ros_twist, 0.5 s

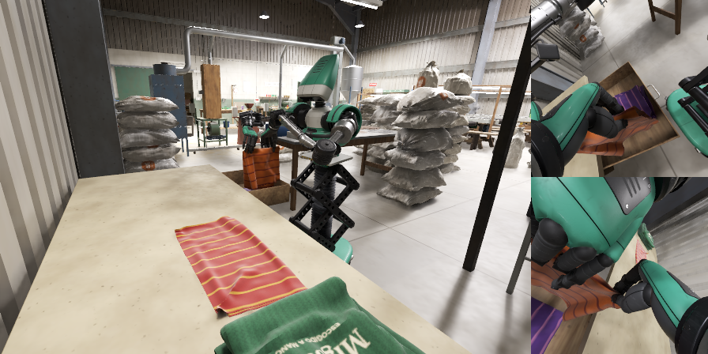R 498 -28 990, 25 11 -96, 0 99 12, 0, tips 15 35 124, 21 48 125, 5 49 126, -13 47 122, -28 49 109. L 353 -37 985, -6 7 -100, 0 100 7, 0, tips 15 -32 124, 21 -46 124, 5 -47 125, -12 -47 122, -28 -86 110. Base. Camera 1102 1232 1268, -47 -84 -29, -88 48 1

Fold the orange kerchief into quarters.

right_twist: {linear: {x: 0.001, y: 0.051, z: -0.086}, angular: {x: 0.10, y: 0.00, z: 0.00}}
right_gripper: {position: 0.000}
right_thumb: {thumb_x: 0.000, thumb_y: 0.000, thumb_z: 0.000}
right_index: {index_x: 0.000, index_y: 0.000, index_z: 0.000}
right_middle: {middle_x: 0.000, middle_y: 0.000, middle_z: 0.000}
right_ring: {ring_x: 0.000, ring_y: 0.000, ring_z: 0.000}
right_little: {little_x: 0.000, little_y: 0.000, little_z: 0.000}
left_twist: {linear: {x: 0.000, y: 0.051, z: -0.086}, angular: {x: 0.11, y: 0.00, z: 0.00}}
left_gripper: {position: 0.000}
left_thumb: {thumb_x: 0.000, thumb_y: 0.000, thumb_z: 0.000}
left_index: {index_x: 0.000, index_y: 0.000, index_z: 0.000}
left_middle: {middle_x: 0.000, middle_y: 0.000, middle_z: 0.000}
left_ring: {ring_x: 0.000, ring_y: 0.000, ring_z: 0.000}
left_little: {little_x: 0.000, little_y: 0.000, little_z: 0.000}
cmd_vel: {linear: {x: 0.000, y: 0.000}, angular: {z: 0.000}}
